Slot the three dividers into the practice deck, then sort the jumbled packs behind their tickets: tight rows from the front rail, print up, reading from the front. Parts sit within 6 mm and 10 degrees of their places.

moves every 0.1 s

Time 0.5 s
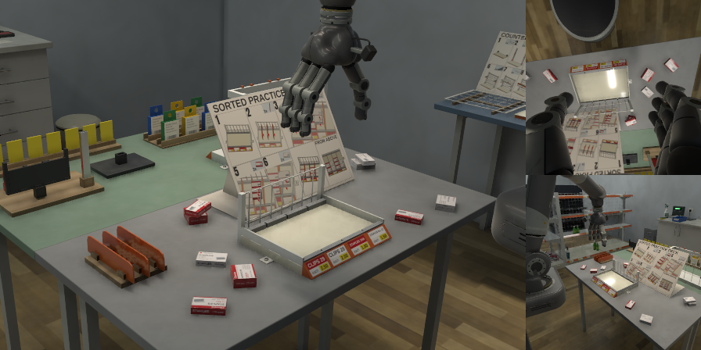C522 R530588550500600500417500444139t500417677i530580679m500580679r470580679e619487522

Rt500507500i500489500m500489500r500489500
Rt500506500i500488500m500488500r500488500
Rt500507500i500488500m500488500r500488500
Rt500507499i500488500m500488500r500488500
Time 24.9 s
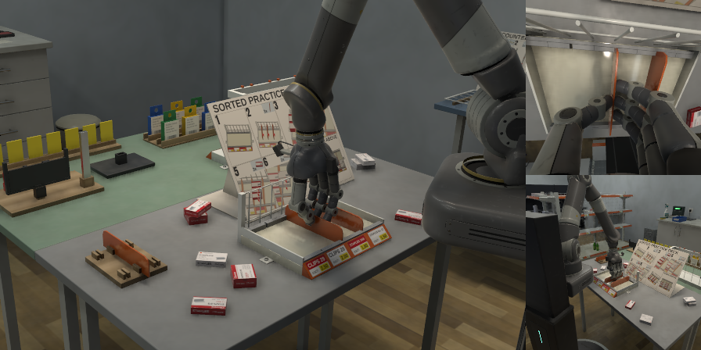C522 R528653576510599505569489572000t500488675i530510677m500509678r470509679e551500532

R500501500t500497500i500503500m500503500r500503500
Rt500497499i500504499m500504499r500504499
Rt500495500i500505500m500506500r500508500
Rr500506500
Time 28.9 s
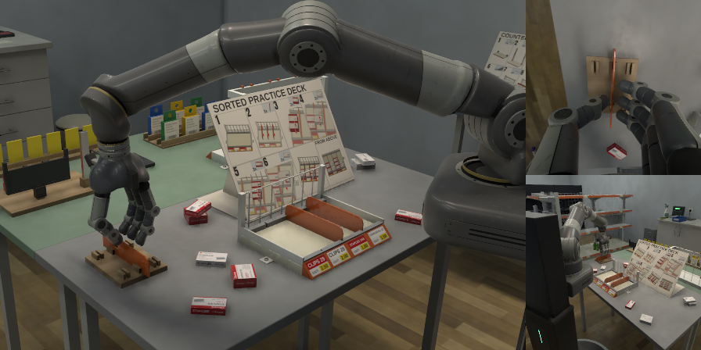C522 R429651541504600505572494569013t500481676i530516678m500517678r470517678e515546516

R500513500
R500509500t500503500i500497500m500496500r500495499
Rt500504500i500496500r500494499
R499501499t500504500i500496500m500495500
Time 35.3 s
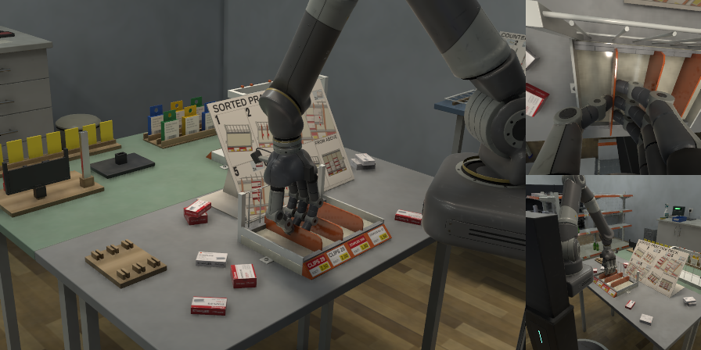C522 R515653564510599505570489571000t500488675i530509677m500509678r470509677e547502523

hold
Rt500515493i500493497m500491496r500491496
Rt500506498i500497499m500496499r500497499
Rt500499500i500501500m500501500r500501500
Rt500498500i500502500m500502500r500502500
Rt500497500i500503500m500503500r500503500
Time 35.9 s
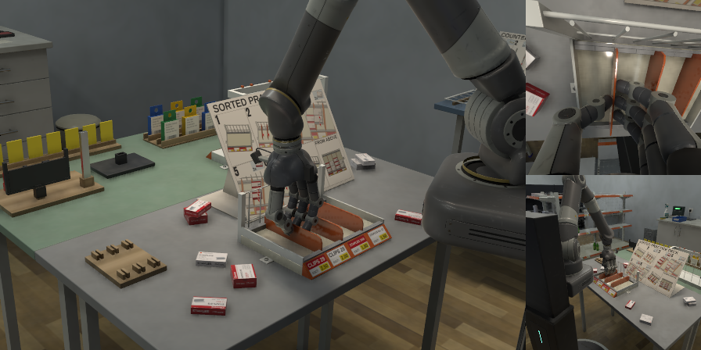C522 R515653564510599505569489571000t500487675i530511677m500510678r470510678e547502523

Rt500496500i500504500m500504500r500504500
Rt500496500
Rm500504500r500504500
Ri500502500m500503500r500503500
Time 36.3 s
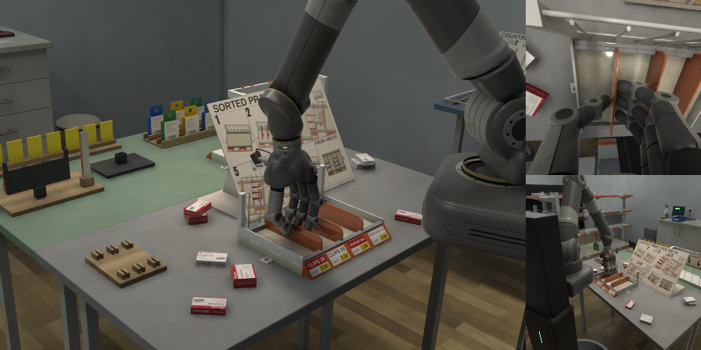C522 R515654564511599504569489571009t500483675i530515677m500515678r470515678e547502523

Rt500498501i500502501
Rr500502500
R500495500m500501500
R500489500i500501500
R501480500
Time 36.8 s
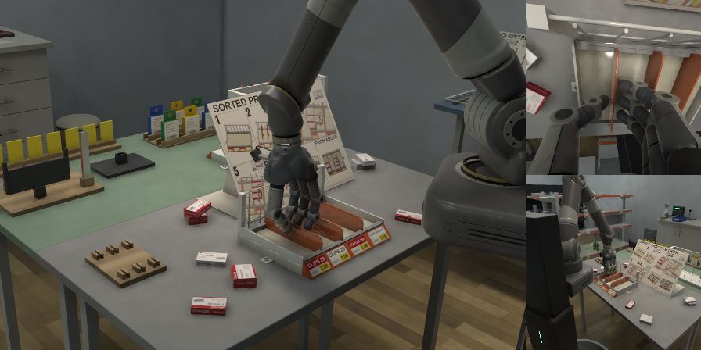C522 R515651564511599504569489571012t500481676i530517678m500517678r470517678e549501523

R501474500
R500476500
R500484500
R500493500
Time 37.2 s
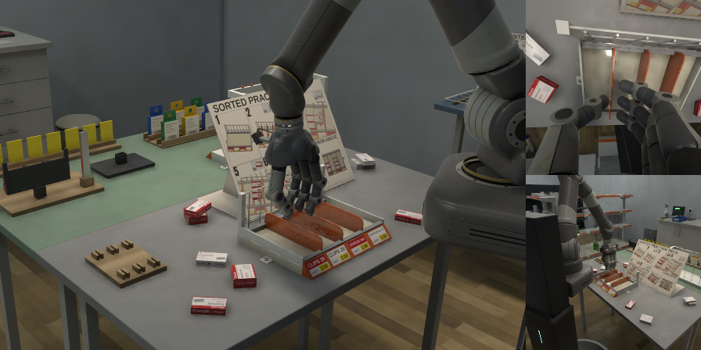C522 R516642564510599504569490571013t500481676i530517678m500517678r470517678e556496521

R500498500
hold
hold
hold
Rt500491503i500513504m500509503r500513504
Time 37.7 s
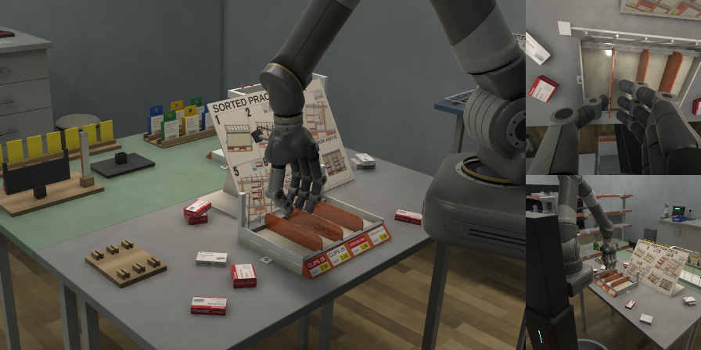C522 R516641564511599504569489571013t500481676i530517678m500517678r470517678e557496521

Rt500470508i500541507m500532507r500541507
Rt500443505i500575498m500554505r500575498
Rt500437498i500590478m500557498r500590478
Ri500567474m500545493r500567474
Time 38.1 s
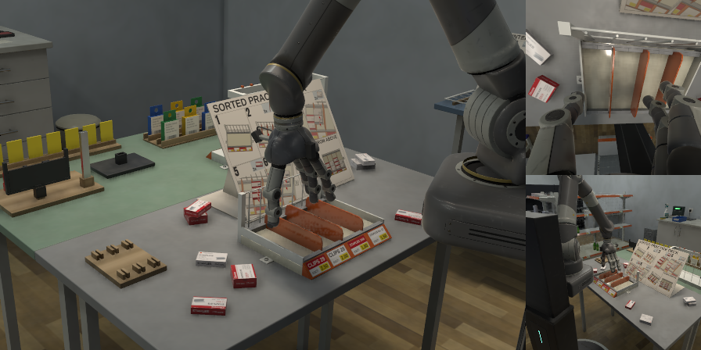C522 R516641564511599504569489571123t500426682i530602674m500573683r470602674e557496521

Ri500535479r500535479
Rt500486494i500513490r500513490
hold
Rt500499498i500505496m500498499r500505496
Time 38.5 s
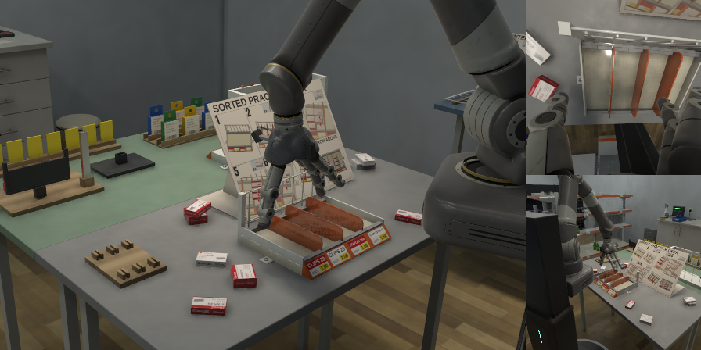C522 R516641564511599504569489571152t500408676i530623659m500590678r470623659e557496521

R498500499t500510499m500489499
R497500496500499500500t500512500m500489500
R495500492500497500500t500511500m500489500
R493500490500496501500t500508500m500488500
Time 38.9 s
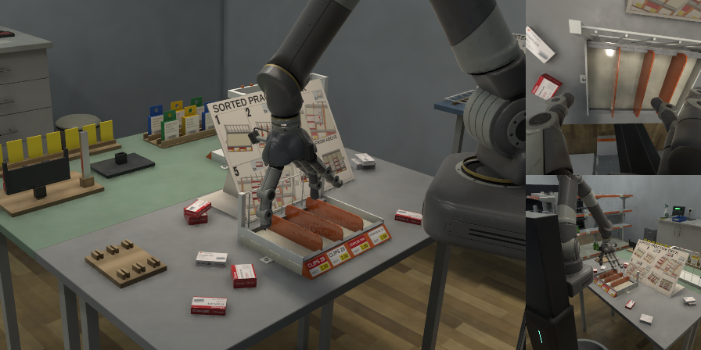C522 R514641561510599505567489573132t500421676i530623659m500576678r470623659e557496520

R489500485500494501500t500507500m500489500
R486500480500493501500t500506500m500489500
R484500477500492501500t500506499m500488500
R483500476499490501500t500507499m500488500
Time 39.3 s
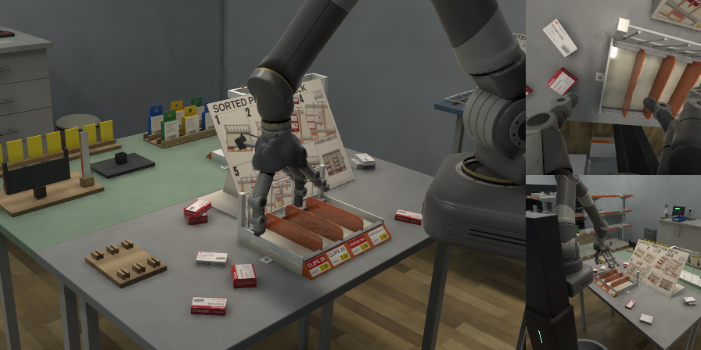C522 R508641552508599506559490581110t500428676i530623659m500562678r470623659e556496517

R482500475499490501500t500508500m500488500
R481500473499490501500t500509500m500488500
R481500473499490501500t500509500m500488500
R481499474499490501500t500509500m500488500
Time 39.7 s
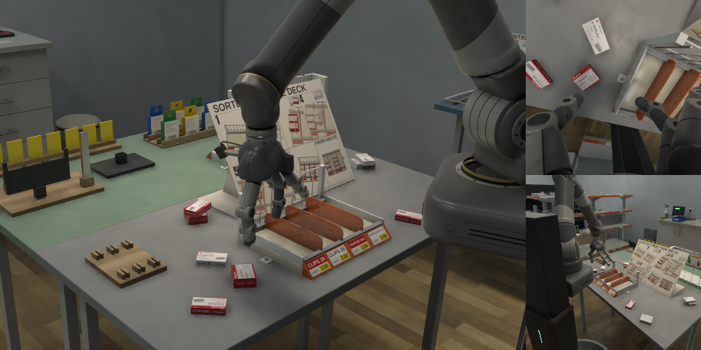C522 R499641540506600506545492589087t500437676i530623659m500547678r470623659e555497513

R481500474499490501500t500509500m500488500
R481500474499490502500t500510500m500488500
R481500473499490502500t500510500m500495500
R481499474499491501500t500510500m500495500
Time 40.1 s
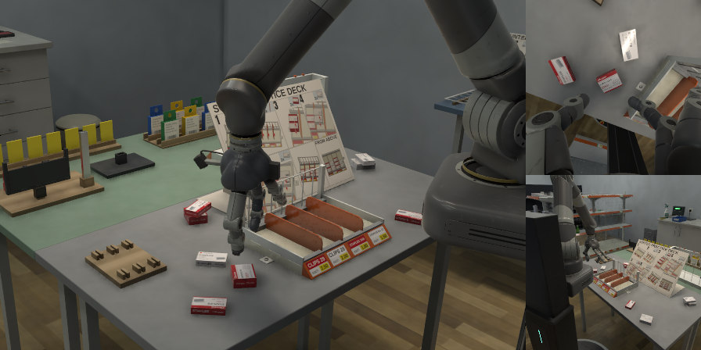C522 R492641530504600506533493594067t500446676i530623659m500536678r470623659e554499509

R481500474499491501500t500511500
R481501474499490501500t500512500
R481500474499490501500t500512500
R481500474498490501500t500504499i500501499m500492498r500501499
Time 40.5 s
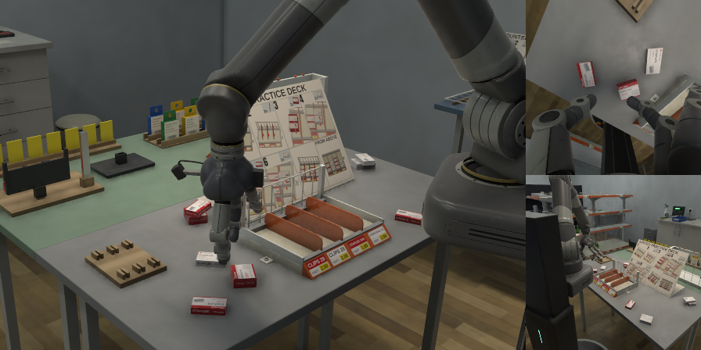C522 R482641517502600505517495598050t500460676i530623659m500534678r470623659e551502506

R482502475498490501500t500502500i500502498m500500499r500502498
R482503475499491501500t500503500i500503497m500501500
R485507479499492501500m500504501r500503497
R488511483499493501500
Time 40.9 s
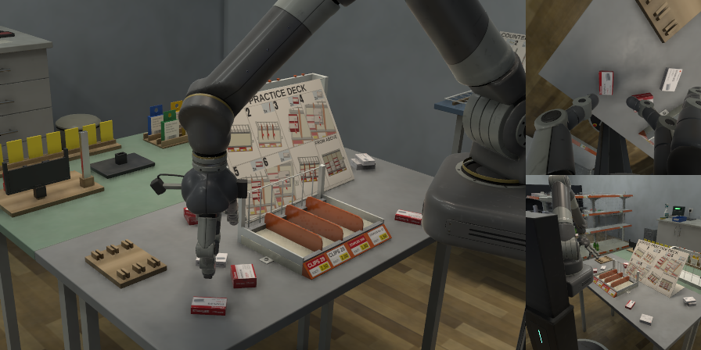C522 R475644506501600503503497600047t500463676i530622659m500533678r470622659e547506503

R491515488499495501500
R493517490499497501500r500504496
R496516494
R498512498500499500500
